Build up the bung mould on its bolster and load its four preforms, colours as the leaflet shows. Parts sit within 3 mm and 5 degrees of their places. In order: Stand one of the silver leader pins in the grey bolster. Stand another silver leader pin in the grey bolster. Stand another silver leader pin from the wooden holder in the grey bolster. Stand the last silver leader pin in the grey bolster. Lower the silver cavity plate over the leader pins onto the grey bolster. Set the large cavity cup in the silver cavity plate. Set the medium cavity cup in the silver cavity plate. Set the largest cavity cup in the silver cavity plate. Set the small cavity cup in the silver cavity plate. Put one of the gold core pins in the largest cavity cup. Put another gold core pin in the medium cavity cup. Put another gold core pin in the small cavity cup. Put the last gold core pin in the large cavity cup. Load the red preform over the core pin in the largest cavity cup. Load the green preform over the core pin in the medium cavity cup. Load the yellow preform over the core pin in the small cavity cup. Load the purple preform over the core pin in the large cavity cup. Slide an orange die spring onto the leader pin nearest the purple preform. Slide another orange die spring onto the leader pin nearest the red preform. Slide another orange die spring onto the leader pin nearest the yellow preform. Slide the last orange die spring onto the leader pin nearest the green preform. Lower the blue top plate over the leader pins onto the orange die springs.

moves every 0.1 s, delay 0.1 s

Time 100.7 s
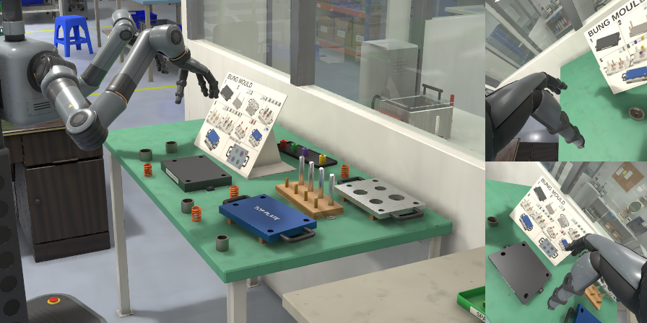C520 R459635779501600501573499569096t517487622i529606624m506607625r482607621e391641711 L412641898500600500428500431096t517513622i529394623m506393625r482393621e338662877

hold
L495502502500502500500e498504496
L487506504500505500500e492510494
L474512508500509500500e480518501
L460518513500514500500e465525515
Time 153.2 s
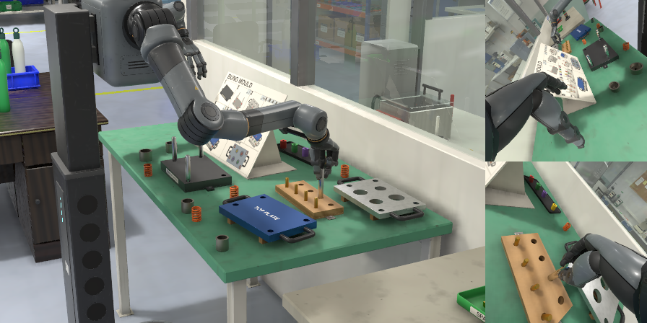C520 R554684743501600501553498585006t517536623i525560624m506558625r487540564e471624669 L444645912500600500436500577096t517513622i529394623m506393625r482393621e369608872

Rm500491496r500500497
hold
Rr500500497
R500496500
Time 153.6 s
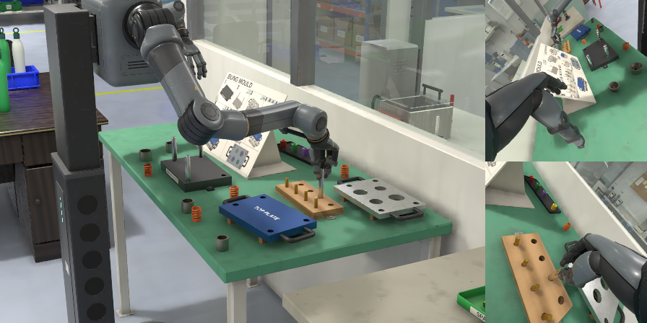C520 R554684743501600501553498585006t517536623i525560624m506558625r487540561e471624669 L444645912500600500436500577096t517513622i529394623m506393625r482393621e369608872

R500489500
R499477501t502518493m500490495r500501498e500497496
R496465502t502517494m500491496
R487461507500502500500t502518494
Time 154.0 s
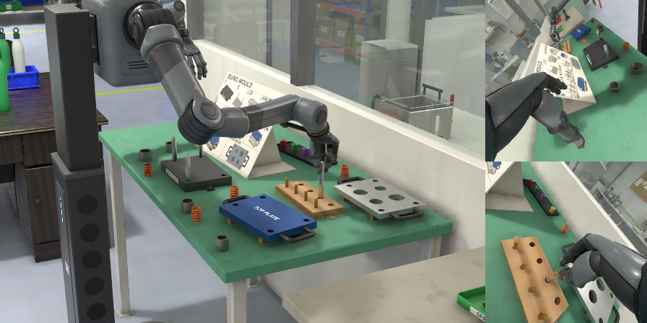C520 R554678743501600501553498585006t517536623i525560624m506558624r487541558e471623668 L444645912500600500436500577096t517513622i529394623m506393625r482393621e369609872

R475466515500505500500t502521492i499490496m500489495r500501499
R465479522499507500500t503523491i499488496m500488494
R458493526500509500500t503524490m500487494r500501499
R455502528500510500500
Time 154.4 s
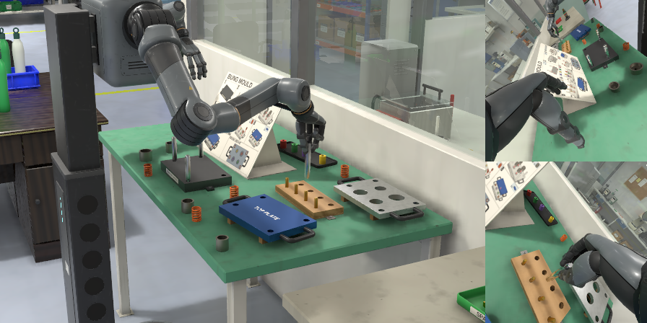C520 R542666750502600501559498581006t517537623i525560624m506558625r487542557e467623665 L444645912500600500436500577096t517513622i529394623m506393625r482393621e370609872

R453505529500510500500i499488495
R454505529500509500500
R454505529500509500500
R454505528500509500500
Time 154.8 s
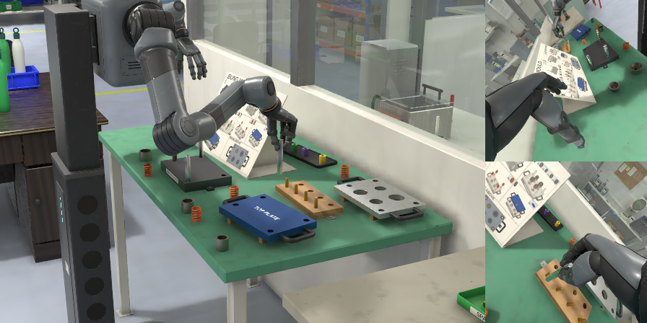C520 R519668764502600501572498570006t517537623i525560624m506558625r486543556e452634672 L444645912500600500436500577096t517513622i529394623m506393625r482393621e369609872

R454505528500509500500
R454506528500509500500
R454506528500509500500
R454505528500509499500
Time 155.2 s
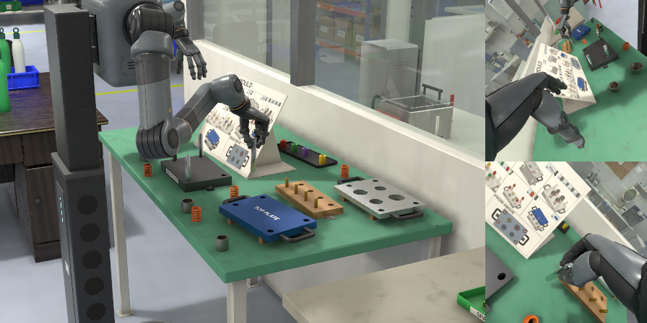C520 R502671774502600501580498561006t517537623i525560624m506558625r486543556e443639679 L444645912500600500436500577096t517513622i529394623m506393625r482393621e369609872

R455505528500509499500
R461506525500508500500
R471508518500506500500
R482509510500504500500
